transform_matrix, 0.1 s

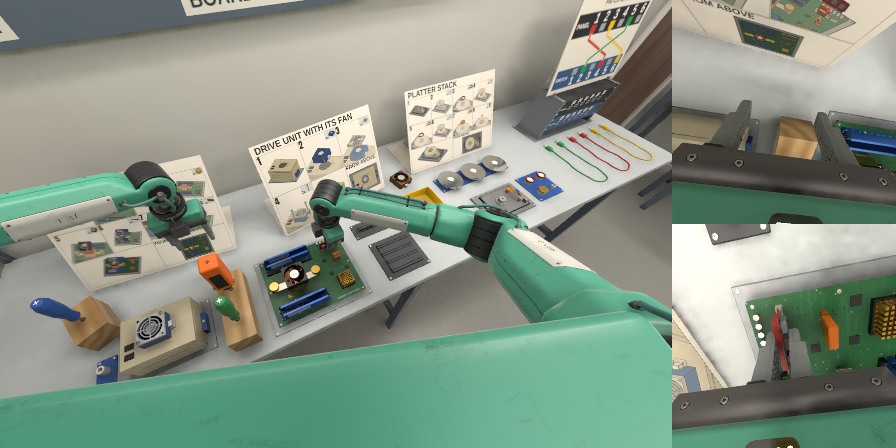R 550 -41 896, 0 0 -100, -95 -30 0, 12. L 541 313 999, 0 1 -100, 31 -95 -1, 70. Base. Camera 129 -8 1581, 58 -8 -81, -13 -99 0
right matrix: 0.303 -0.953 0.001 0.550 -0.953 -0.303 -0.002 -0.041 0.003 -0.001 -1.000 0.896; gripper: 0.012
left matrix: 0.952 0.307 -0.002 0.541 0.307 -0.952 0.010 0.313 0.002 -0.010 -1.000 0.999; gripper: 0.070
base: 0.000 0.000 0.000

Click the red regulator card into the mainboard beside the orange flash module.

right matrix: 0.303 -0.953 0.002 0.550 -0.953 -0.303 -0.004 -0.041 0.004 0.000 -1.000 0.897; gripper: 0.022
left matrix: 0.952 0.307 -0.002 0.541 0.307 -0.952 0.011 0.313 0.002 -0.011 -1.000 0.998
